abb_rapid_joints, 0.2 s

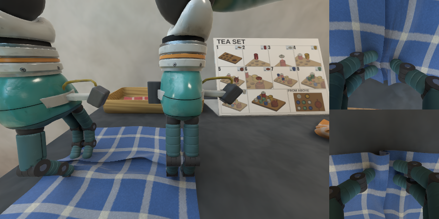R joints 111 43 -90 122 89 -74 -78, 341 -22 819, -6 1 -100, -100 -1 6, 24, tips 0 -21 145, 12 20 146, -12 20 146. L joints 107 69 -93 139 -101 72 -84, 337 161 817, 3 0 -100, -100 -1 -3, 16, tips 0 17 145, 12 -16 146, -12 -16 146. Torso joints 410. Base. Head 0 23. Camera 192 0 975, 92 0 -39, 0 -100 0
T_ROB_R: MoveAbsJ [111.5,42.7,-89.6,121.7,89.2,-73.9,-78.0], vmax, fine, tool0;
T_ROB_R: g_MoveTo 24.1;
T_ROB_R: Set_thumb [0.0,-21.1,145.2];
T_ROB_R: Set_index [11.5,20.2,146.2];
T_ROB_R: Set_middle [-11.5,19.9,146.3];
T_ROB_L: MoveAbsJ [106.6,69.4,-93.3,139.5,-100.9,72.1,-84.3], vmax, fine, tool0;
T_ROB_L: g_MoveTo 15.9;
T_ROB_L: Set_thumb [0.0,16.9,144.8];
T_ROB_L: Set_index [11.5,-16.5,146.3];
T_ROB_L: Set_middle [-11.5,-15.9,146.2];
Set_torso [409.9];
Set_base [0.0,0.0,0.0];
Set_head [0.0,22.9];

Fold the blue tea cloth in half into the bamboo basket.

T_ROB_R: MoveAbsJ [111.6,42.6,-89.7,122.8,88.5,-73.9,-76.6], vmax, fine, tool0;
T_ROB_R: g_MoveTo 41.9;
T_ROB_R: Set_thumb [0.0,-30.1,145.2];
T_ROB_R: Set_index [11.5,29.2,146.1];
T_ROB_R: Set_middle [-11.5,29.9,146.3];
T_ROB_L: MoveAbsJ [106.5,69.4,-93.3,139.4,-101.0,72.1,-84.3], vmax, fine, tool0;
T_ROB_L: g_MoveTo 16.8;
T_ROB_L: Set_thumb [0.0,17.5,145.1];
T_ROB_L: Set_index [11.5,-16.9,146.6];
T_ROB_L: Set_middle [-11.5,-15.7,146.1];
Set_base [0.0,0.2,0.0];
